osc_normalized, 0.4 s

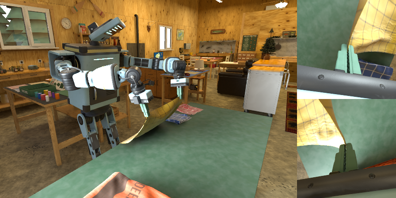R 618 -179 1048, 19 21 -96, 98 0 19, 2. L 621 170 1050, 19 -21 -96, -98 1 -19, 2. Base. Camera 1124 -823 1374, -58 76 -29, 80 61 -2

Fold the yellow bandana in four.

[0.223, 0.001, -0.114, -0.001, -0.116, -0.012, 1.00, 0.219, -0.003, -0.119, 0.001, -0.118, 0.006, 1.00, 0.000, 0.000, 0.000]
